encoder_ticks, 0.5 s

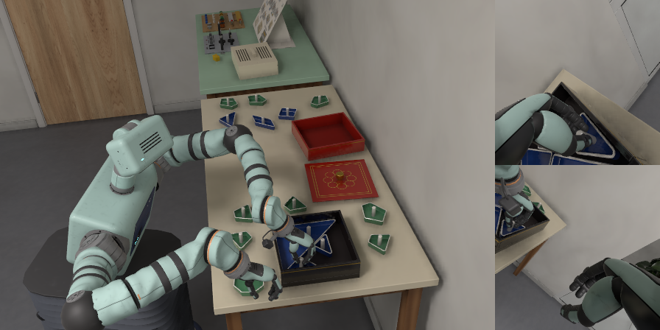R joints 140 97 -103 114 114 -74 58, 557 -287 987, 0 0 -100, 98 18 0, 21, tips 12 22 104, 18 57 105, 3 56 106. L joints 128 28 -95 77 103 -87 115, 631 -58 872, -4 -1 -100, -99 -14 4, 5, tips 13 -29 104, 18 -45 105, 3 -48 105. Torso joints 101. Base. Camera 713 -1080 1924, -17 80 -57, 99 15 -7
3643,3147,882,3343,3347,1206,2706,21,12,22,104,18,57,105,3,56,106,3501,2362,962,2925,3222,1061,3353,5,13,-29,104,18,-45,105,3,-48,105,101,0,0,2048

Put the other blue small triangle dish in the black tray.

3643,3147,881,3343,3347,1207,2706,21,13,22,104,18,57,105,3,56,106,3489,2349,953,2933,3203,1071,3376,0,13,-36,103,18,-43,104,4,-44,104,101,0,0,2048
